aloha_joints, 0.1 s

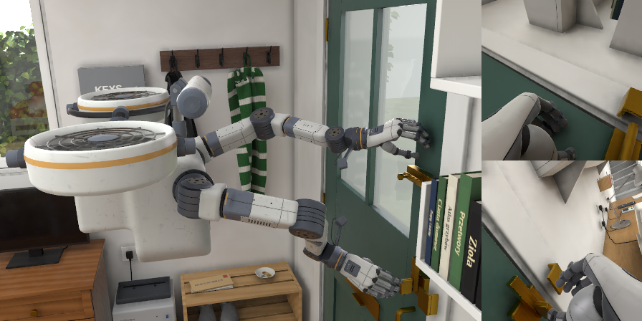R joints 82 21 -128 86 -161 91 25, 581 -189 1141, 90 2 -44, 6 -100 6, 32, tips 15 23 124, 21 70 125, 4 70 125, -12 71 122, -27 73 109. L joints 111 3 -110 63 -5 -24 96, 656 -151 1493, 86 -27 -44, -21 59 -78, 32, tips 15 -24 124, 21 -70 125, 4 -71 125, -12 -66 120, -27 -73 109. Torso joints 829. Camera 2 -1208 1821, 16 95 -28, 98 -17 -4
[1.938, 0.045, -1.917, 1.098, -0.094, -0.412, 1.669, 0.33, 0.015, -0.024, 0.124, 0.021, -0.070, 0.125, 0.004, -0.071, 0.125, -0.012, -0.066, 0.120, -0.027, -0.073, 0.109, 1.431, 0.368, -2.241, 1.510, -2.806, 1.582, 0.440, 0.34, 0.015, 0.023, 0.124, 0.021, 0.070, 0.125, 0.004, 0.070, 0.125, -0.012, 0.071, 0.122, -0.027, 0.073, 0.109, 0.829]

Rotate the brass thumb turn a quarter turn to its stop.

[1.927, 0.036, -1.918, 1.056, -0.092, -0.384, 1.673, 0.34, 0.015, -0.024, 0.124, 0.021, -0.070, 0.125, 0.004, -0.072, 0.125, -0.013, -0.077, 0.123, -0.027, -0.073, 0.109, 1.375, 0.308, -2.211, 1.388, -2.793, 1.565, 0.472, 0.33, 0.015, 0.023, 0.124, 0.021, 0.070, 0.125, 0.004, 0.070, 0.126, -0.012, 0.071, 0.122, -0.027, 0.073, 0.109, 0.829]
